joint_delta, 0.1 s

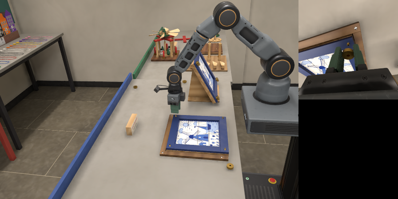R joints -6 40 106 0 34 -167, 504 43 73, 0 0 -100, -12 -99 0, 25. Torso joints 577. Base. Camera 344 1138 775, 22 -84 -50, -97 -21 -9

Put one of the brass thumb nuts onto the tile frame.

R501521495500484500475 B500500500
